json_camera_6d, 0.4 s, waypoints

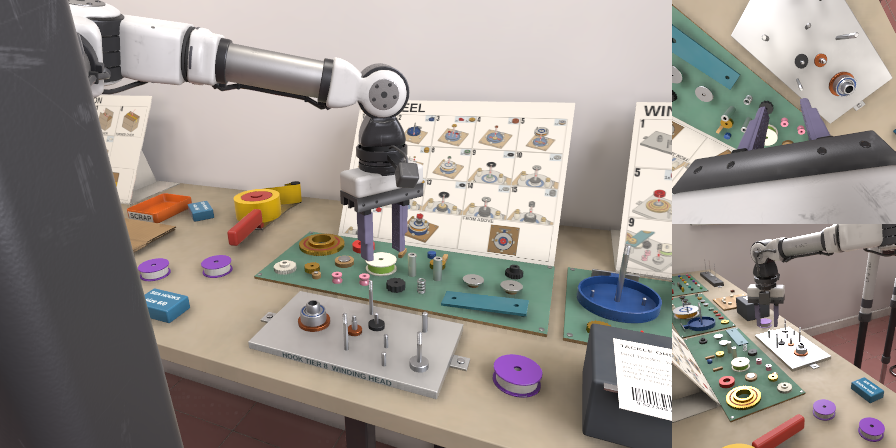R 69 34 709, 5 92 38, -87 23 -44, 45. Base. Camera 411, -5 -92 -38
{"arm": {"position": [0.069, 0.034, 0.709], "rotation": [0.494, 0.307, -0.814, -0.868, 0.227, -0.441], "gripper": 0.045}, "base": [0.000, 0.000, 0.000]}

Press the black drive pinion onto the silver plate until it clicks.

{"arm": {"position": [0.209, 0.034, 0.765], "rotation": [0.494, 0.308, -0.813, -0.868, 0.233, -0.439], "gripper": 0.030}, "base": [0.000, 0.000, 0.000]}
